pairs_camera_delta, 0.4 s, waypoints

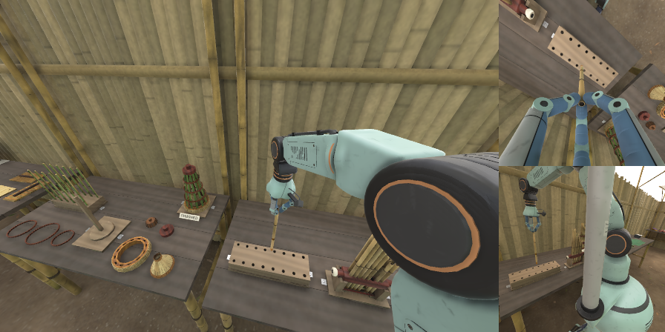R 104 158 611, -1 83 56, -100 -6 7, 6, tips 0 -11 146, 10 5 146, -9 5 146. Base. Head 11 34. Camera 854, 0 -83 -56

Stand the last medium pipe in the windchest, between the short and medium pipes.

position x=+133 y=+19 z=-66 rotation rx=-0.4 ry=+5.5 rz=+3.7 grip=+2 thumb thumb_x=+0 thumb_y=+17 thumb_z=-10 index index_x=-23 index_y=-13 index_z=-17 middle middle_x=+23 middle_y=-13 middle_z=-17
